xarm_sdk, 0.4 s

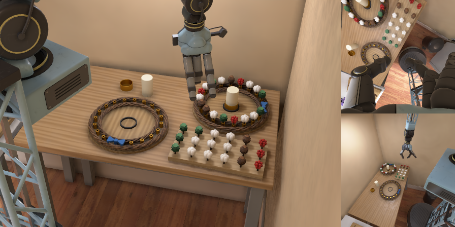R 562 -173 415, 9 3 -100, -68 -72 -8, 39, tips 0 -32 176, 30 125 157, 0 30 178, -30 125 157. Base. Camera -499 -821 1271, 63 44 -64, 57 -82 1
arm.set_servo_cartesian([561.8, -173.3, 415.5, -175.2, -2.4, -43.6])
arm.set_gripper_position(217)
arm.move_thumb(0.0, -32.3, 175.6)
arm.move_index(30.3, 124.8, 156.9)
arm.move_middle(0.0, 29.9, 177.9)
arm.move_ring(-30.3, 124.8, 156.9)
base.move(0.0, 0.0, 0.0)

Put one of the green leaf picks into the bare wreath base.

arm.set_servo_cartesian([559.4, -137.0, 419.0, -177.6, -0.7, -34.9])
arm.move_thumb(0.0, -32.1, 175.7)
arm.move_index(30.3, 125.0, 157.1)
arm.move_middle(0.0, 30.0, 177.8)
arm.move_ring(-30.3, 125.0, 157.1)
base.move(0.1, 0.0, 0.0)
